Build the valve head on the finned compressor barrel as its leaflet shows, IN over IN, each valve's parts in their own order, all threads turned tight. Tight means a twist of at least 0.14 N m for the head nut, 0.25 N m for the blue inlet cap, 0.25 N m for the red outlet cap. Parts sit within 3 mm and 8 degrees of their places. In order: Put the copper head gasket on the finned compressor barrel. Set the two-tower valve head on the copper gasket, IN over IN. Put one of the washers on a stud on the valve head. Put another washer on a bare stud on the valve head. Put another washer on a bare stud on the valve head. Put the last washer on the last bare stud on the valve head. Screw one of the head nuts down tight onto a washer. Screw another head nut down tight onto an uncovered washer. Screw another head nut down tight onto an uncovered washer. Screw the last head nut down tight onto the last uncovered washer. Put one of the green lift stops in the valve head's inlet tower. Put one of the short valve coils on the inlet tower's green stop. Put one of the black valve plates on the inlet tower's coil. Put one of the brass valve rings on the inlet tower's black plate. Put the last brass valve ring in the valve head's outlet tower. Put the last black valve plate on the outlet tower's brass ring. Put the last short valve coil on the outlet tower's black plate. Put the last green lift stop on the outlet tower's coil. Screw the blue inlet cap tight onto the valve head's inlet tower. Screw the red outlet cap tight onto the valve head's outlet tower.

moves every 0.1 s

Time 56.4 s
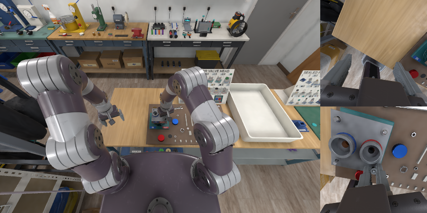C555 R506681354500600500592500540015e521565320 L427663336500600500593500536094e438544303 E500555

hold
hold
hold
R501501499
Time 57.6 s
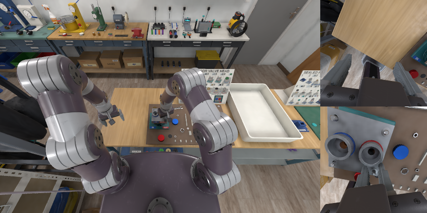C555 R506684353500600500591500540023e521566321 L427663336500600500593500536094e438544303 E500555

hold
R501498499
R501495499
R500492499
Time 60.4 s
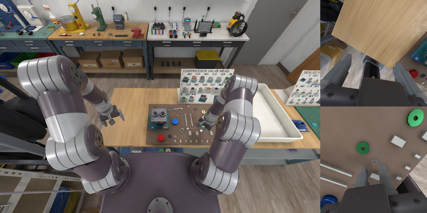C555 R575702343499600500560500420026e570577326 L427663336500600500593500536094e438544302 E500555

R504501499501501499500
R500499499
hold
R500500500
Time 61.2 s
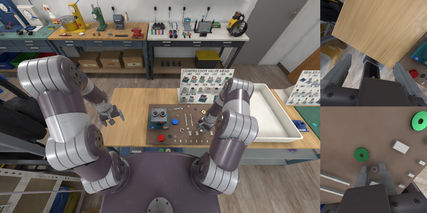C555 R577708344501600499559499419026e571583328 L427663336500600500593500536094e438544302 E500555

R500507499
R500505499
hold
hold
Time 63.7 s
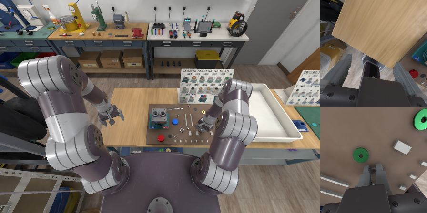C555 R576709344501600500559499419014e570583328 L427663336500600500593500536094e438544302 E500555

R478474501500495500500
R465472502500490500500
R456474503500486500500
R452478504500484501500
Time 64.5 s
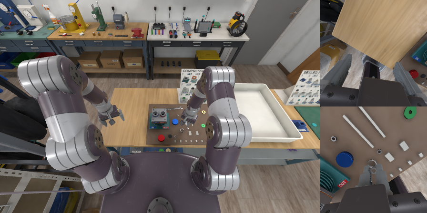C555 R542689347501600500586499449014e543565324 L427663336500600500593500536094e438544302 E500555

R456483503500482501500
R457483504500481501500
R456482504499481501500
R455482504499482501500
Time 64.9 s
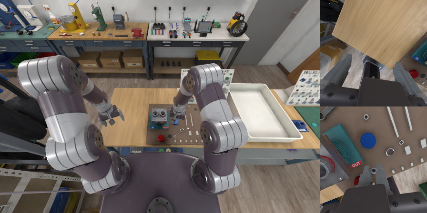C555 R523681349501600500597499475014e530561320 L427663336500600500593500536094e438544302 E500555

R454482504500482501500
R453481504500482501500
R451482504500482501500
R450485504500484501500
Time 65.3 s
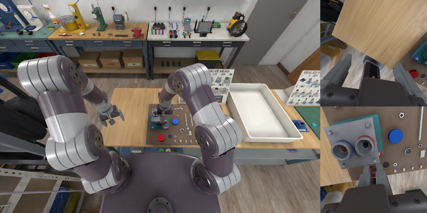C555 R505674351501600501600499498014e519559315 L427663336500600500593500536094e438544302 E500555

R454496504499487501500
R462507504499490501500
R477514503500494501500
R491516500
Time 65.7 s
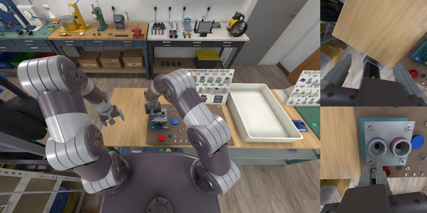C555 R486675353501600500599499517014e511564316 L427663336500600500593500536094e439544302 E500555

R498510499
R500502499
hold
hold
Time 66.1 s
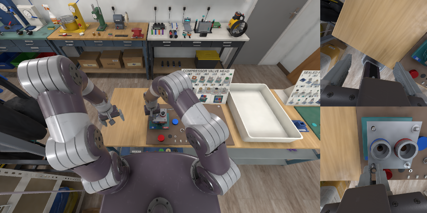C555 R485678353501600500599499517014e509566316 L427663336500600500593500536094e438544302 E500555

R501504498500500501494
R501508498
R501507498
R501504499
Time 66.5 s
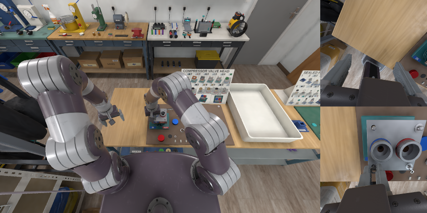C555 R485680352500600500599500517014e509568317 L427663336500600500593500536094e438544302 E500555

R501504499
R501504499
R501502499
hold
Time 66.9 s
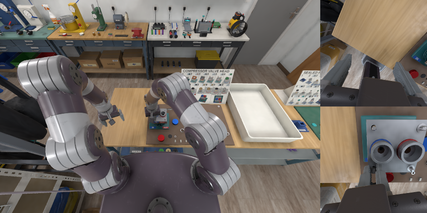C555 R485682353500600500599500517014e509569318 L427663336500600500593500536094e438544302 E500555

hold
R501501499
R501503499
R501503499
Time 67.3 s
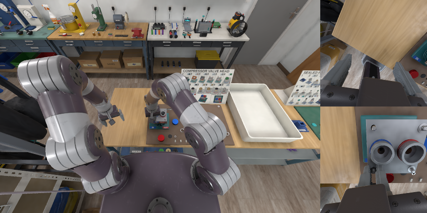C555 R485684352500600500599500517014e508570318 L427663336500600500593500536094e438544302 E500555

R500502499
hold
hold
R501499499
hold
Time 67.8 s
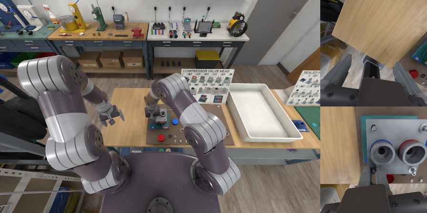C555 R485684352500600500599500517014e508570318 L427663336500600500593500536094e438544302 E500555

R501499499500500500510
R501499499500500500509
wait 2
R501498499
R501495499
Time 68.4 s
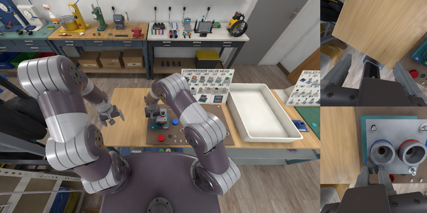C555 R485684352500600500599500517023e508570318 L427663336500600500593500536094e438544302 E500555

R501490499
R501483499
R501481499
R501488499
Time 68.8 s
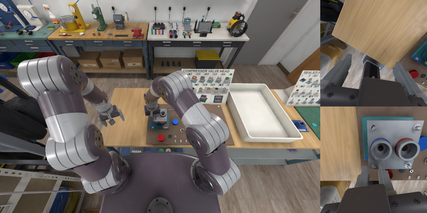C555 R485678353500600500599500517023e510566316 L427663336500600500593500536094e438544302 E500555

hold
hold
R508494504500501500503
R517489510
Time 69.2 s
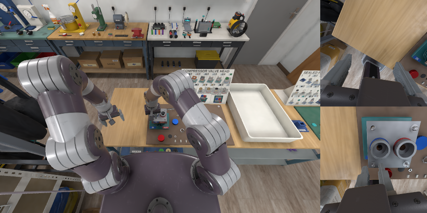C555 R486676353500600500599500516023e511565316 L427663336500600500593500536094e439544302 E500555

R528490517500504500500
R536493522500507500500
R540495526500509500503
R542497528500510500503
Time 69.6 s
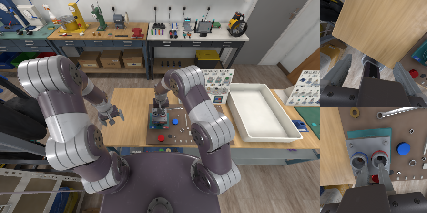C555 R500673363499600500600501507026e520564320 L427663336500600500593500536094e438544302 E500555

R542499527500510500500
R542499527501511499500
R543498527501512499500
R542498527501512499500
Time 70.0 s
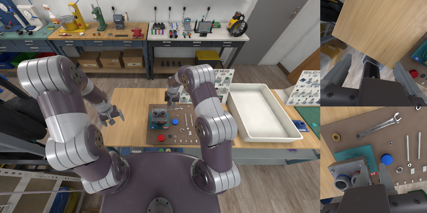C555 R519672376499600500600501490026e531567326 L427663336500600500593500536094e438544302 E500555

R542498527500511499500
R542498528500510500500
R541499527501509500500
R540499526501508499500
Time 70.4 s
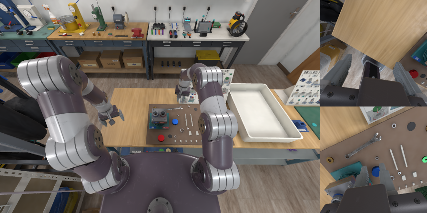C555 R537672388499600499597501475026e541573332 L427663336500600500593500536094e438544302 E500555

R534499522501506499500
R525499516
R514499508
hold
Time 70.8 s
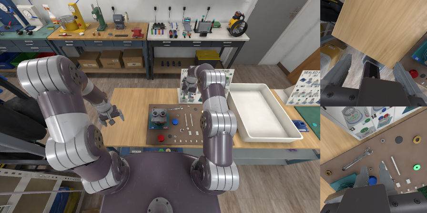C555 R547672395499600500595501470026e547578335 L427663335500600500593500536094e438544302 E500555

R500499499
hold
hold
hold
hold
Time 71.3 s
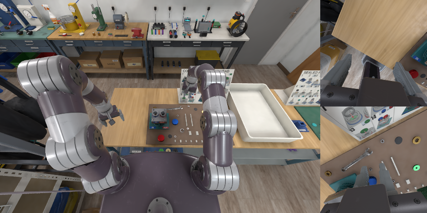C555 R548672395500600500595500470026e547578335 L427663335500600500593500536094e438544302 E500555

R499499499
hold
hold
hold
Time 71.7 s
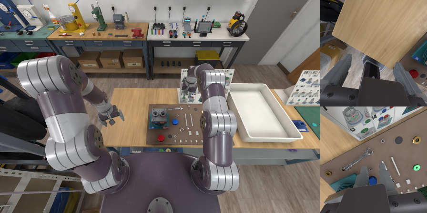C555 R548672395500600500595500470026e547578335 L427663335500600500593500536094e438544302 E500555

B500497500
B500490500
B500479500
R504500499 L504498499500500500500 B500467500
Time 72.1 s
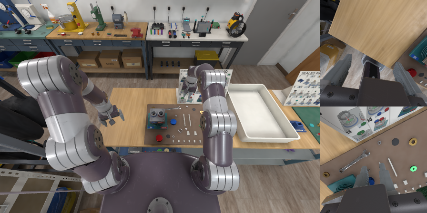C555 R549671395501600500595500470026e548578335 L429663335500600500593500536094e439544302 E500555

B499457500
B499449500
B500443500
B500439500
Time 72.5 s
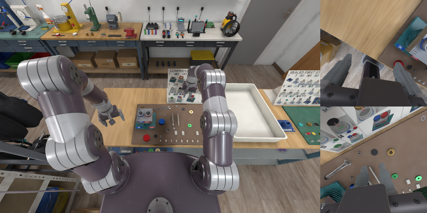C555 R548672396500600500595500470026e544578336 L427663336500600500593500536094e435544302 E500555

B499436500
B499435500
B500438500
L501499498 B500441500
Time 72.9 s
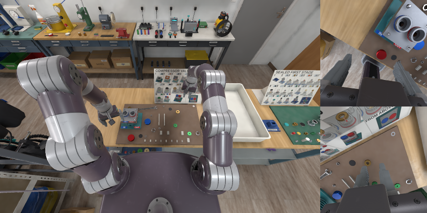C555 R547672396500600500595500470026e546578336 L427663336500600500593500536094e437544302 E500555

B499446500
B499456500
B500464500
B500475500
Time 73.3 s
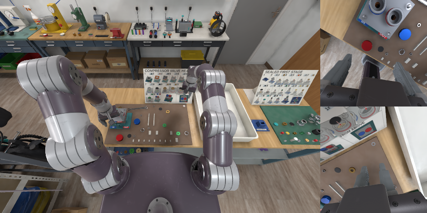C555 R547672396499600500595501470026e545578336 L426662335500600500593500536094e436544302 E500555

B500486500
hold
hold
hold
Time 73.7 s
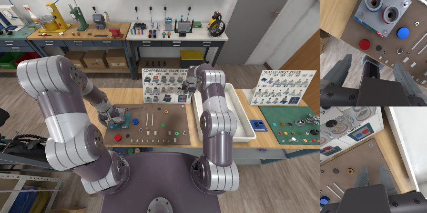C555 R548672396500600500595500470026e547578335 L427663335500600500593500536094e438544302 E500555

hold
hold
R502510501 L492494499
R501522503500499500500 L480489499500498500500
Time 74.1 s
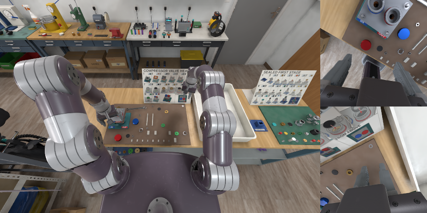C555 R548675396500600500595500470026e546580336 L424661335500600500593500537094e437544302 E500555

R500531505500498500500 L467492499500494500500
R500537506500497500500 L456497500500491500500
R501541507501497500500 L450499500500489501500
R501542507501497500500 L448501499500487501500
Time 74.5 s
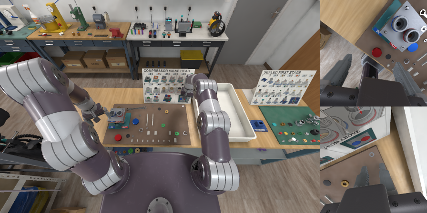C555 R548692399500600499597500474026e548595340 L405660336501600500587499550094e429545300 E500555

R501535506501497500500 L449502499499486501500
R501527503 L449501499499485501500
R501515501 L448501499500484501500
L449501499500484501500
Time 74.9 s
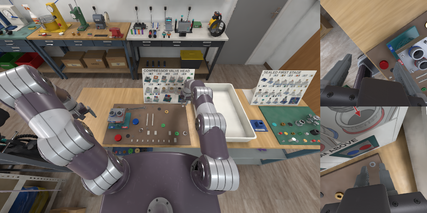C555 R548702401500600500597500476026e548607342 L382661336501600500573499569094e416551301 E500555

L449502499500485502500
L449502499500486502500
L450501499500487501500
L452501500500489501500
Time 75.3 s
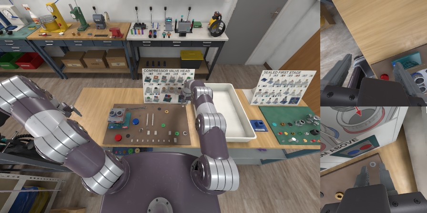C555 R549702401500600500597500476026e548607342 L360662336501600500557500582094e404559302 E500555

L460501500500493501500
L470501499
L484500499501499501500
hold
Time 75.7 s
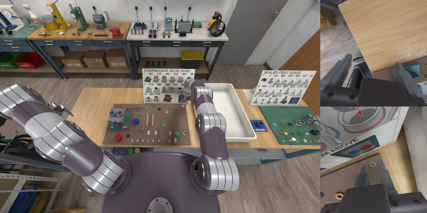C555 R549702401500600500597500476026e548607342 L349663336501600500553500585094e397566302 E500555

hold
L502498499500500501500
hold
hold
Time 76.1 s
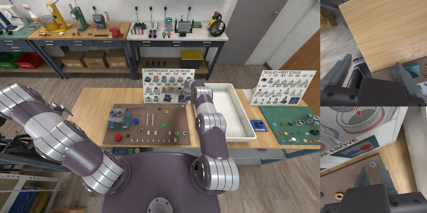C555 R549702401500600500597500476026e548607342 L349663336500600500553500585094e397566302 E500555

hold
L502498499
R501499499
hold
hold
